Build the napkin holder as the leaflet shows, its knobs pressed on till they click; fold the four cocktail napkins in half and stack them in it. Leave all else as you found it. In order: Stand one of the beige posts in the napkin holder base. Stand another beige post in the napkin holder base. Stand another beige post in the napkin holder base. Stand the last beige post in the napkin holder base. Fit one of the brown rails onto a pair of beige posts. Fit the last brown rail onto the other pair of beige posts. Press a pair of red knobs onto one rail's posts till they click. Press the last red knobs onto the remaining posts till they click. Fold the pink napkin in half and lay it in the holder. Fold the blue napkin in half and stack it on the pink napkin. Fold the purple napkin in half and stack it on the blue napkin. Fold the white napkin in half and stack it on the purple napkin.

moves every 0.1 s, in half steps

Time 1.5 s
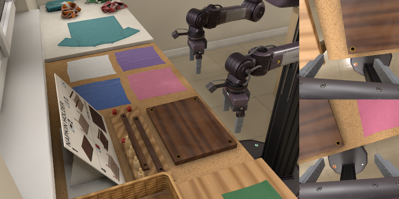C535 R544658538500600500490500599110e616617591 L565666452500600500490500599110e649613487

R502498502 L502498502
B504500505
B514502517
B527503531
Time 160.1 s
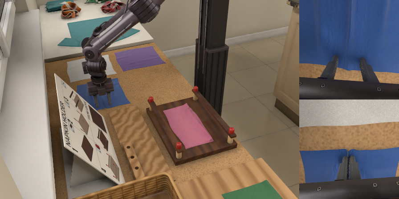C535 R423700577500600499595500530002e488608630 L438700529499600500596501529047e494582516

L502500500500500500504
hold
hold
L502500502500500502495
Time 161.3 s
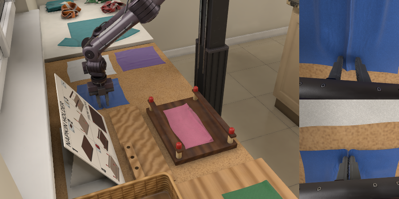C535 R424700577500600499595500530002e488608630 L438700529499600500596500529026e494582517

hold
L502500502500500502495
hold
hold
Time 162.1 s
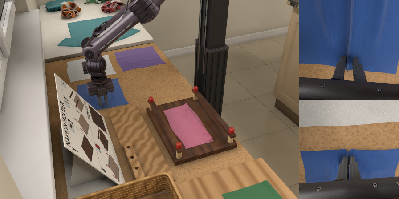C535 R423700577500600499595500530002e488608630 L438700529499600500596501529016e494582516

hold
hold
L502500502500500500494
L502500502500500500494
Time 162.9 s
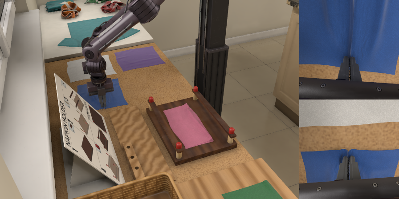C535 R423700577500600499595500530002e488608630 L438700528499600500596501529002e494582517

R502494504 L504492502
R504482504 L504480502
R504468502 L504466500e497476478
R502458502 L504456500
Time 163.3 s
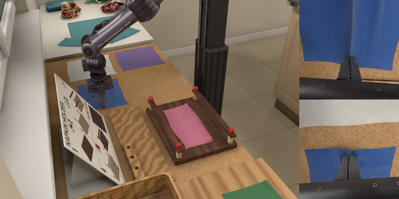C535 R424695577500600499595500530002e490610631 L438695529499600500596501529002e494579512

R502448502 L504446500
R502442502 L504440502
R502440502 L504438502
R504440504 L504440502
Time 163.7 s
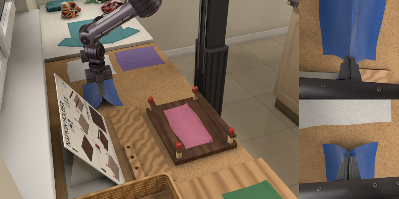C535 R424683577500600499595500530002e494611634 L438682529499600501596501529002e496572504

R504440504 L506440502
R504440504 L508440502
R506442504 L508442502
R508446504 L510446502
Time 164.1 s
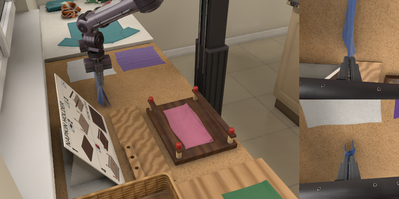C535 R424671578500600499595500530002e496612635 L439671529499600501596501529002e498566498

R512448506 L514446504
R520450509 L522450507
R528452511 L530450509e509474480
R534452513 L536452511
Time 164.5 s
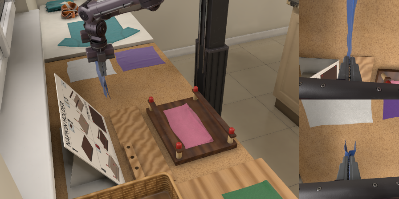C535 R429659579500600499595500530002e498614638 L444658530499600501596501529002e501561492

R540454515 L542454513
R542456517 L544456515
R540462517e520504509 L542462513e512476484
R538470515e518504505 L538470511e506470488
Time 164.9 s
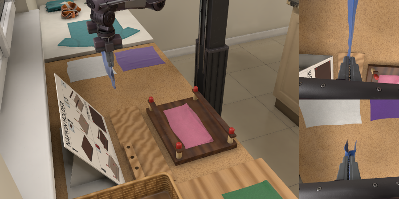C535 R438649582500600499595501530002e504615642 L453649533499600501596501529002e505556487

R528478511 L530478509e504478492
R518486509 L522486507
R510494506 L512494504
hold
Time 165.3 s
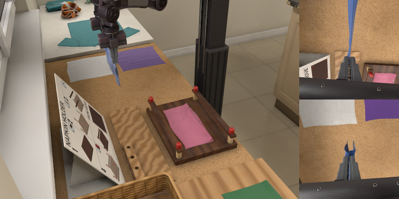C535 R442647583500600499595500530002e506616643 L457647534499600501596501529002e507553485

hold
hold
hold
hold
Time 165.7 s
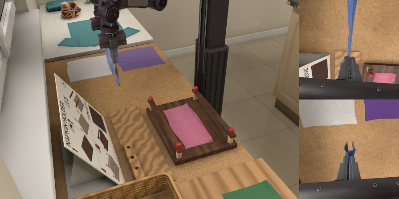C535 R442647583500600499595500530002e507616643 L457647534499600501596500529002e507553485

hold
hold
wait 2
B499501500
B498507500
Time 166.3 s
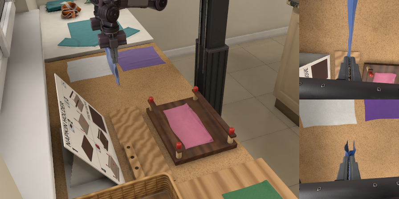C535 R442647583500600499595500530002e507616643 L457647534499600501596500529002e507553485

L502498500 B495514500
B492522500
B489530500
B486537499
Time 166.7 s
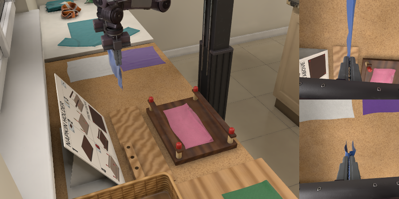C535 R446647578501600499595500530002e513616635 L462646529500600500596500529002e513553477

B484542499
B482547500
B481552500
B480555499
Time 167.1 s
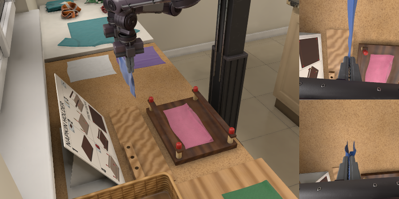C535 R460647561500600499595500530002e527616618 L475646512499600501596500529002e527553460

B479557499
B478558500
B478558500
B478558499
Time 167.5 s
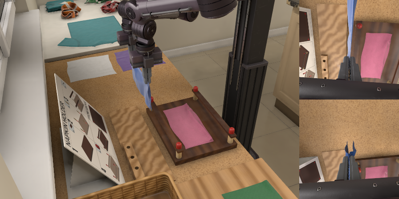C535 R479647537500600499595500530002e544616596 L495646488499600501596500529002e544553438

B479556499
B481553500
B482549500
L498500504498500500500 B483544499
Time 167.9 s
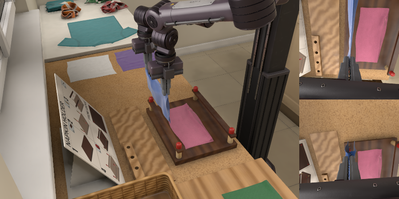C535 R495647517500600499595500530002e560616576 L511646467499600501596501529002e560553419

L500500504 B486538500
B488532500
B491525500
B493518500
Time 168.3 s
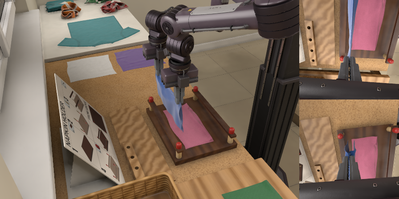C535 R505647504500600499595500530002e570616564 L520647455499600501596501529002e569553407

B496510500
hold
hold
hold
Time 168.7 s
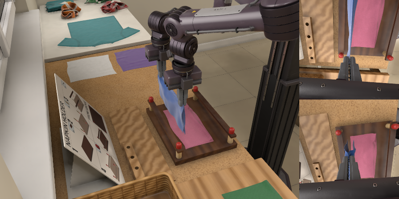C535 R506647503500600499595500530002e572616562 L522647454499600500596501529002e571553405

hold
hold
L504498500
hold
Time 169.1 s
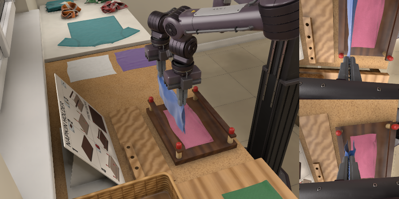C535 R506647503500600499595500530002e572616562 L522647454499600500596501529002e571553404

hold
hold
hold
hold
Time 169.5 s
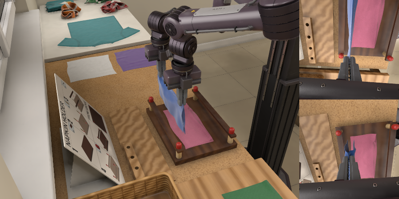C535 R506647503500600499595500530002e572616562 L522647454499600500596501529002e571553405

hold
hold
hold
hold
R500508502 L500508500
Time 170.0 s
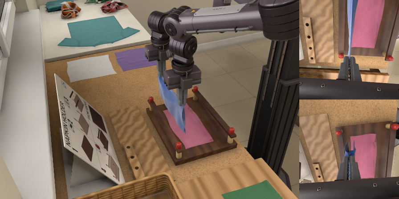C535 R506647503500600499595500530002e572616562 L522647454499600500596501529002e571553404

R498518500 L498518498
R496528498500498500500 L496528500500498500500
R494536496 L496536500
R496544496500498500500 L498544500
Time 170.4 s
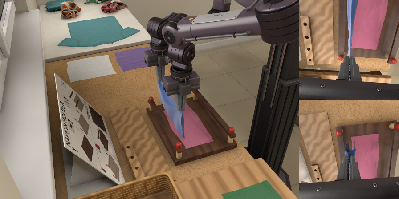C535 R505653502500600499595500531002e571616562 L521653453500600500596500530002e570556406

R498548498 L498550500500498502500
R500550500498498502500 L500550502
R504550502498498504500 L504548502498498504500
R516544506498498508500 L514546506498498508500
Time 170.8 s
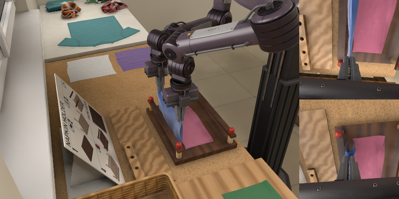C535 R505665501499600499595501532002e572616563 L520664453498600500595502531002e569562408

R528538511496500512500 L526540509498498512500
R536534513496500514500 L536534513496500514500
R540532513496500514500 L540530515496500514500e516512492
R540530513496500512500 L540530513496500512500
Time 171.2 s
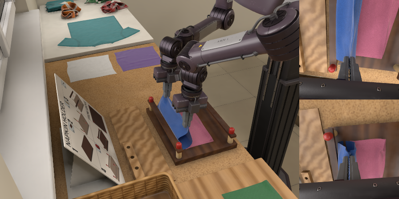C535 R512673503490599496594511532002e578617574 L527673455489599497594512531002e574566406

R540530513496500512500 L540530513498500512500
R540530513496500512500 L540530515498500512500
R540530513496500510500 L540530513496500512500
R540530513496500510500 L540530513496500512500
